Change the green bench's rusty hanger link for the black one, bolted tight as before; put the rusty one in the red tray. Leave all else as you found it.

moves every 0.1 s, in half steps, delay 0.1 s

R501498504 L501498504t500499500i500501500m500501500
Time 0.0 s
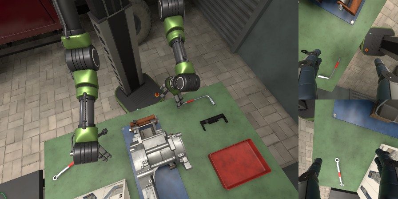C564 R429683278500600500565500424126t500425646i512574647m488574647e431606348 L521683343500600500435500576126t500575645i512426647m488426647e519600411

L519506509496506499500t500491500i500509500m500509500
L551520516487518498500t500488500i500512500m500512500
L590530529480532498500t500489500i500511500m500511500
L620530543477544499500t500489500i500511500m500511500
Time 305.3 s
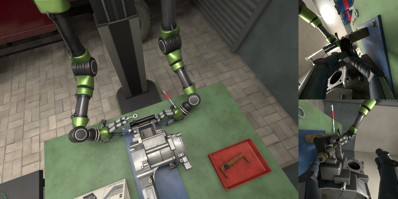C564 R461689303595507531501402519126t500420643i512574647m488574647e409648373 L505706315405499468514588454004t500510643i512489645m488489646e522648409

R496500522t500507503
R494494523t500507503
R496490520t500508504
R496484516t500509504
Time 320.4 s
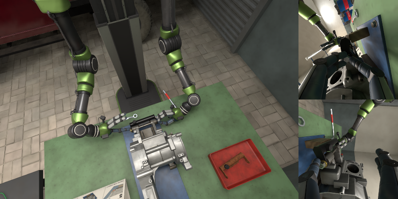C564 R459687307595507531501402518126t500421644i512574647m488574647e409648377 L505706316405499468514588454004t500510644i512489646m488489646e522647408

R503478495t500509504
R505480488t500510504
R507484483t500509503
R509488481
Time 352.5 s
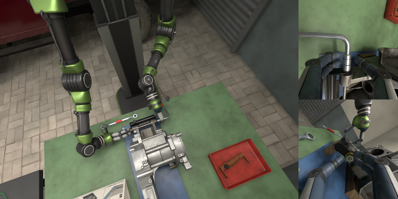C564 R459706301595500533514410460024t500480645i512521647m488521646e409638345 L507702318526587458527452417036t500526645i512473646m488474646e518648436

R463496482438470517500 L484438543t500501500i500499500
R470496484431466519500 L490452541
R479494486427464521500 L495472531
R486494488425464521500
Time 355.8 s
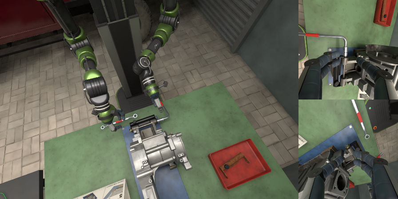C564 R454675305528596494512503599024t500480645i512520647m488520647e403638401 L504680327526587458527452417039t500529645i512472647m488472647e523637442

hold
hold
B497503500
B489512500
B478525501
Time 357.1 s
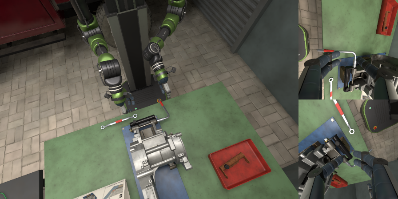C564 R466675325528596494511503599024t500480645i512520647m488520647e414638421 L515680346527587458527452417039t500529645i512472647m488472647e533637461

hold
hold
hold
hold
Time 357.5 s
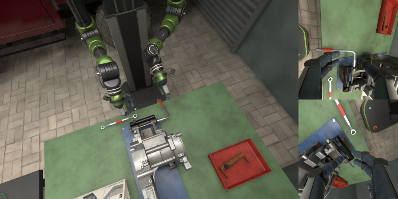C564 R466675324528596494511503599024t500480645i512520647m488520647e413638420 L515680346527587458527452417039t500529645i512472647m488472647e533637461

hold
hold
hold
hold
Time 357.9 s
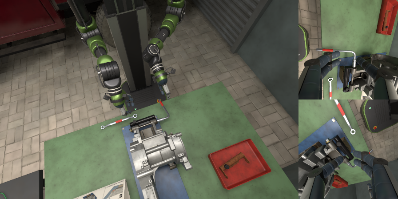C564 R466675324528596494511503599024t500480645i512520647m488520647e414638420 L515680345527587458527452417039t500529645i512472647m488472647e533637461

R515520495t500504500i500495500m500495500 L503502503498486513500
R529544485 L503508503494470527500
R542568474t500502499i500498499m500497499 L504514501492452540500
R547574471t500511496i500492497m500491497 L504518501490442549500
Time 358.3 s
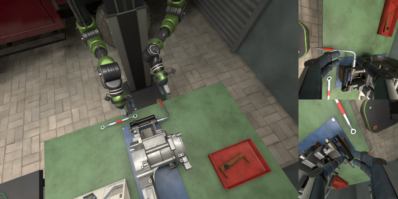C564 R467678323528596494511503599018t500482645i512517647m488517647e414638419 L515681346524588459535453419039t500529645i512472647m488472647e533637460

R542568474498502501500t500504499i500497499m500496499 L504520499489436552500
R536554481t500509497i500492498m500492498 L505522503487434554500
R522534491t500495502i500503501m500503501 L503522503487432552500
Ri500503502 L504520505485430553500
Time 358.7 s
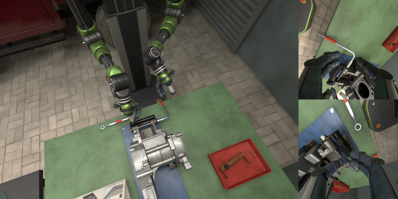C564 R475690318527596494512503599005t500489643i512512645m488511645e417639413 L516684345512591460572464441039t500529645i512472647m488472647e531638458

R503504501500500500500m500505502 L503520503486430550500
L503522503486430550500
L501522504486430548500
L501520504486428548500
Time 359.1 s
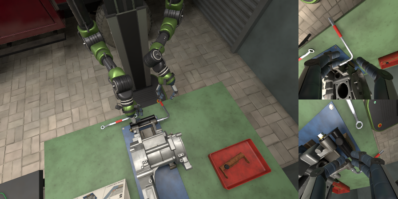C564 R476692318527596494512503599014t500484645i512515647m488514647e417639412 L516688346502589455597487478039t500529645i512472647m488472647e529638456

L499520504487428546500
L499520504489428545500
L499520504489426545500
L499520504489426545500
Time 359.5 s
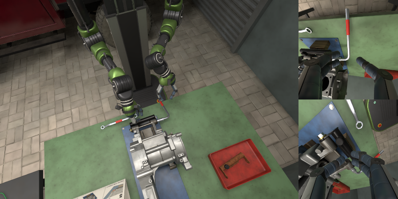C564 R476692317527596494512503599014t500484645i512515647m488515647e417639412 L516692346498585447597514519039t500529645i512472647m488472647e528639454

L499520503488426543500
L499520503490426543500
L497518503492424542500
L497518503492424542500
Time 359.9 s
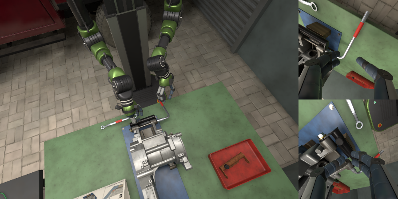C564 R476692318527596494512503599014t500484645i512515647m488515647e417639412 L516695346501581441574539555039t500529645i512472647m488472647e527639452

L497518503493424540500
L497516503493422540500
L495514504495422539500
L495514504496422541500
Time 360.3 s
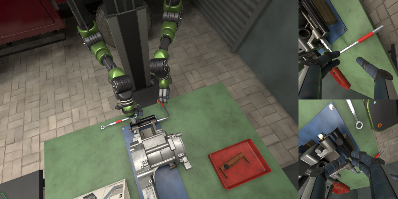C564 R476692318527596494512503599014t500484645i512515647m488515647e417639412 L515698346509579440533555577039t500529645i512472647m488472647e526639450

L497514503498422540500
R501498502 L496514501500422540500
L496512501499422538500
L494512502501422537500
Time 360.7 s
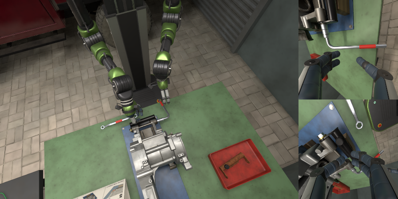C564 R476692318527596494512503599014t500484645i512515647m488515647e417639412 L515701347517581444483558580039t500529645i512472647m488472647e525639448

L494512502501422537500
L494510502504422539500
L494510500504422539500
L496510501505422538500
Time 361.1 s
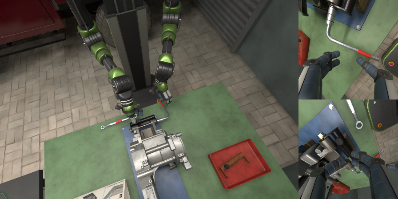C564 R476692318527596494512503599014t500484645i512515647m488515647e417639412 L514703347522586454439549562039t500529645i512472647m488472647e525639447

L496510501505422538500
L496510501505422538500
L496508499507422537500
L496508501507424537500
